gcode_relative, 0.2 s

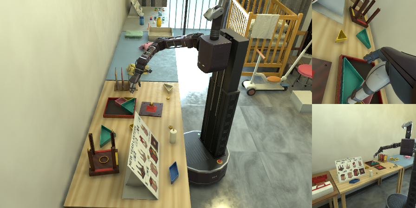R 561 -149 177, 1 -1 -100, 81 59 1, 81, tips 12 -11 103, 20 89 104, 5 89 105, -8 34 55, -18 33 49. Base. Camera 1029 1401 1226, -30 -75 -59, -93 36 2

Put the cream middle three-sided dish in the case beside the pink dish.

G91 G1 X-38.9 Y-11.3 Z3.0 A0.3 B0.4 C12.9 S80.6
M100 (index) 0.0 0.9 0.0
M100 (little) 0.4 0.2 1.1
